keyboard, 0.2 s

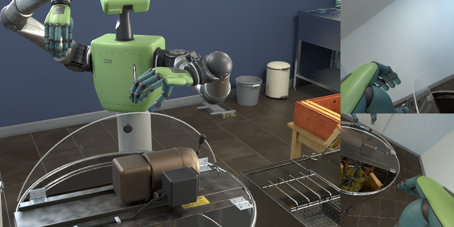R -334 338 1444, 0 100 0, 1 0 -100, 96, tips 15 -12 123, 21 106 124, 4 106 125, -13 107 122, -28 104 102. L -80 410 1141, -64 75 -17, 67 65 37, 48, tips 15 -15 124, 21 -78 125, 4 -78 125, -12 -79 122, -27 -81 109. Camera 1737, -1 36 93, 100 2 0

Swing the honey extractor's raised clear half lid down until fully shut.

L> a11 f8 s12 i2 e2 l2 x1
